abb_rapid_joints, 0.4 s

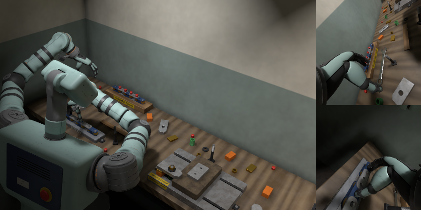R joints 94 4 -54 81 86 -84 36, 441 239 52, 2 2 -100, 23 97 3, 69, tips 12 -2 104, 18 80 105, 3 80 106. L joints 82 69 -33 76 133 -103 4, 614 294 173, 0 -1 -100, -57 82 0, 69, tips 12 1 104, 18 -81 105, 3 -80 105. Torso joints 147. Base. Camera -497 -643 942, 75 37 -55, 46 -89 4
T_ROB_R: MoveAbsJ [93.7,4.3,-54.2,80.8,86.2,-83.8,36.0], vmax, fine, tool0;
T_ROB_R: g_MoveTo 68.8;
T_ROB_R: Set_thumb [12.1,-1.7,104.4];
T_ROB_R: Set_index [17.9,79.5,105.3];
T_ROB_R: Set_middle [3.1,79.9,105.5];
T_ROB_L: MoveAbsJ [82.4,69.0,-32.9,75.9,133.2,-103.2,3.7], vmax, fine, tool0;
T_ROB_L: g_MoveTo 69.3;
T_ROB_L: Set_thumb [12.4,1.5,104.2];
T_ROB_L: Set_index [18.0,-80.5,105.5];
T_ROB_L: Set_middle [3.0,-80.3,105.4];
Set_torso [146.7];
Set_base [0.0,0.0,0.0];

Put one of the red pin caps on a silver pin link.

T_ROB_R: MoveAbsJ [99.7,9.5,-51.4,85.3,92.9,-90.2,45.1], vmax, fine, tool0;
T_ROB_R: g_MoveTo 51.9;
T_ROB_R: Set_thumb [13.2,9.3,104.4];
T_ROB_R: Set_index [17.9,68.5,105.3];
T_ROB_R: Set_middle [3.1,69.0,105.5];
T_ROB_L: MoveAbsJ [82.5,69.0,-32.9,76.0,133.1,-103.2,3.8], vmax, fine, tool0;
T_ROB_L: g_MoveTo 69.8;
T_ROB_L: Set_thumb [12.5,1.4,104.2];
T_ROB_L: Set_index [18.0,-80.7,105.4];
T_ROB_L: Set_middle [3.0,-80.5,105.4];
Set_base [-0.1,0.0,0.0];
